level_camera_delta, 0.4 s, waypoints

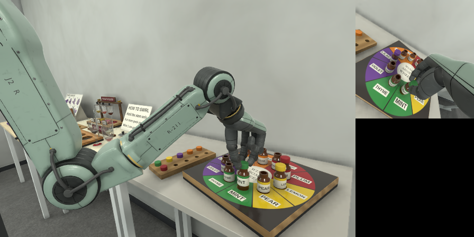R 163 269 513, 0 100 0, 81 0 58, 15, tips 19 38 148, 31 69 150, 7 75 150, -14 52 67. Base. Camera 384, -2 24 97, 100 8 0

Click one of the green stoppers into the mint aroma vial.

R500502500500500500485t504525491i497487495m500486494r500500501 B500500500
